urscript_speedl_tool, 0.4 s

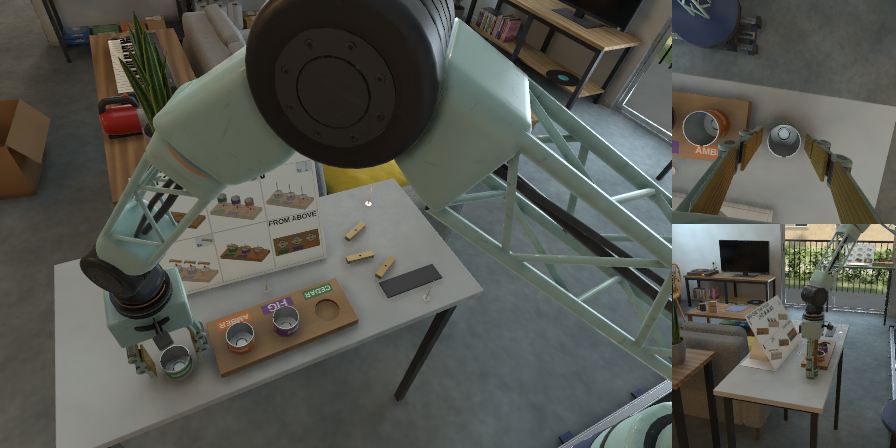R -265 823 358, 0 100 0, -90 0 -43, 82. Base. Camera 872, 6 73 68, 100 -8 0

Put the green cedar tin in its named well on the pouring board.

speedl(in_tool([0.001, -0.001, 0.000, 0.00, 0.00, 0.00]), a=5)
rq_move(194)
set_base([0.000, 0.000, 0.000])
